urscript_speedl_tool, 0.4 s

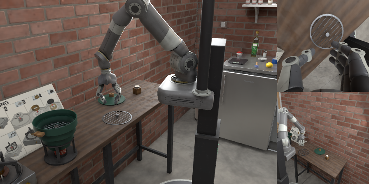R -187 613 1401, 8 100 0, 100 -8 6, 48, tips 0 -37 176, 30 34 178, 0 34 178, -30 34 178. Camera 762, -1 37 93, 100 2 0

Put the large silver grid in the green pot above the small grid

speedl(in_tool([0.094, 0.051, 0.169, 0.00, -0.02, 0.29]), a=5)
rq_move(174)
set_thumb([0.000, 0.000, 0.000])
set_index([0.000, 0.000, 0.000])
set_middle([0.000, 0.000, 0.000])
set_ring([0.000, 0.000, 0.000])
